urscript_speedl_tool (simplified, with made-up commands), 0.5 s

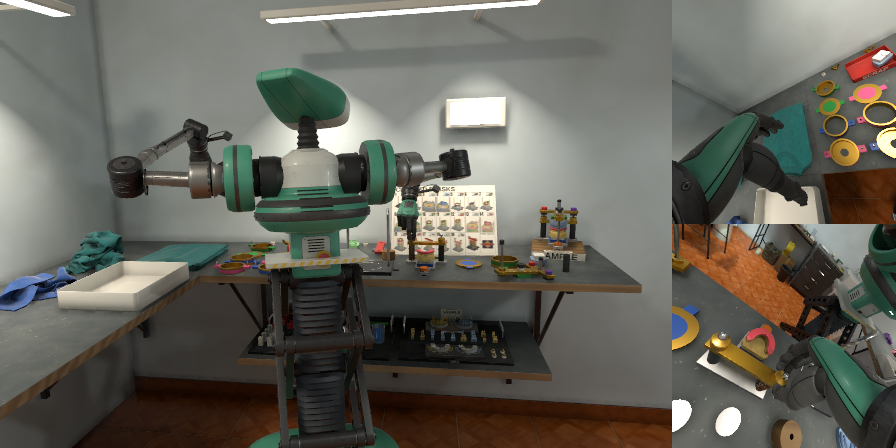R 274 415 1885, -1 100 0, -22 0 -98, 21, tips 15 30 124, 23 65 125, 6 67 125, -10 43 56, -22 42 51. L -464 188 1811, -1 100 -1, 16 0 -99, 96, tips 15 12 123, 21 -106 124, 4 -106 125, -13 -107 122, -28 -104 102. Base. Camera 523, -1 19 98, 100 3 0

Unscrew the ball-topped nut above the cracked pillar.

right: speedl(in_tool([0.004, 0.002, -0.020, 0.02, 0.00, 2.11]), a=5)
right: rq_move(178)
right: set_thumb([0.000, -0.011, 0.001])
right: set_index([-0.001, 0.006, 0.000])
right: set_middle([0.000, 0.009, 0.000])
right: set_ring([0.000, -0.003, 0.004])
right: set_little([-0.001, -0.002, 0.002])
left: speedl(in_tool([0.000, 0.000, 0.000, 0.00, 0.00, 0.00]), a=5)
left: rq_move(0)
left: set_thumb([0.000, 0.000, 0.000])
left: set_index([0.000, 0.000, 0.000])
left: set_middle([0.000, 0.000, 0.000])
left: set_ring([0.000, 0.000, 0.000])
left: set_little([0.000, 0.000, 0.000])
set_base([0.000, 0.000, 0.000])
